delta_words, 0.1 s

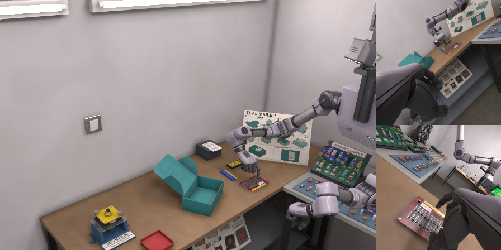R 370 1066 1761, 8 99 -9, 64 -12 -76, 40, tips 16 13 111, 25 91 124, 5 44 74, -11 40 66, -27 38 60. L 481 1003 1262, -9 99 14, 53 17 -83, 22, tips 15 -21 124, 23 -72 125, 5 -44 74, -11 -40 66, -27 -38 59. Base. Camera 1119, 1 40 92, 100 -2 0

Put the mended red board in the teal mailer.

R left 1 down 2 tipaway 0 open 2t500501501i500504500m500500500r500500500l500500500 L right 0 close 1t500500499i500500500m500500500r500500500l500500500 B500500500
